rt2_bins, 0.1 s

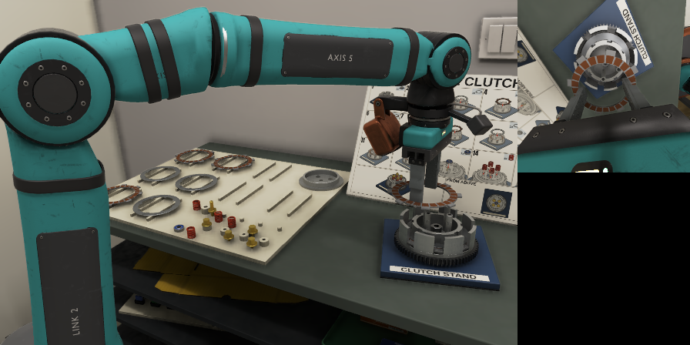R 478 -447 977, 1 0 -100, -95 30 -1, 65. Camera -292 -443 1312, 86 35 -37, 35 -94 -6

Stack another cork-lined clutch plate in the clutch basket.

0 127 126 125 128 128 128 98
